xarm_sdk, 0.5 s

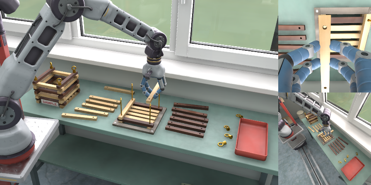R 810 334 878, 0 1 -100, -98 18 0, 12, tips 19 -13 146, 18 15 145, -18 15 146, -18 -14 146. Base. Camera 932 -828 1584, -13 85 -52, 99 16 0
arm.set_servo_cartesian([810.5, 334.3, 878.1, 179.9, 0.3, -100.3])
arm.set_gripper_position(83)
arm.move_thumb(18.6, -13.2, 145.7)
arm.move_index(18.4, 15.1, 145.4)
arm.move_middle(-18.4, 14.5, 145.7)
arm.move_ring(-18.4, -13.7, 145.9)
base.move(0.0, 0.0, 0.0)

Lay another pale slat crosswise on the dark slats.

arm.set_servo_cartesian([815.6, 333.9, 863.8, 179.9, 0.3, -100.3])
arm.set_gripper_position(0)
arm.move_thumb(18.6, 0.2, 139.6)
arm.move_index(18.4, -3.9, 136.5)
arm.move_middle(-18.4, -5.5, 136.6)
arm.move_ring(-18.4, 6.4, 136.8)
base.move(0.1, 0.0, 0.0)
